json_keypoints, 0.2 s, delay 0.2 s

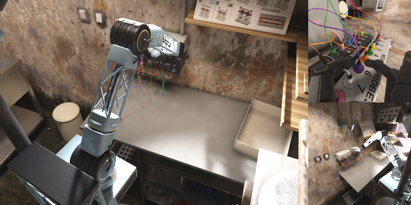R 813 247 353, 20 86 -47, -8 49 87, 24, tips 0 -25 158, 30 124 157, 0 23 160, -30 125 157. Base. Camera -249 -486 1239, 59 37 -72, 52 -85 -2
{"arm": {"points": [788.8, 143.5, 409.0, 815.0, 236.0, 334.0, 811.5, 257.5, 372.1], "thumb": [0.0, -24.7, 157.6], "index": [30.3, 124.2, 157.4], "middle": [0.0, 22.5, 159.8], "ring": [-30.3, 124.5, 156.8]}, "base": [0.0, 0.0, 0.000]}

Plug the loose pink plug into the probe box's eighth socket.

{"arm": {"points": [710.2, 110.3, 434.8, 736.6, 202.9, 359.9, 733.0, 224.3, 397.8], "thumb": [0.0, -24.6, 157.7], "index": [30.3, 124.7, 157.3], "middle": [0.0, 23.1, 160.0], "ring": [-30.3, 124.3, 157.0]}}
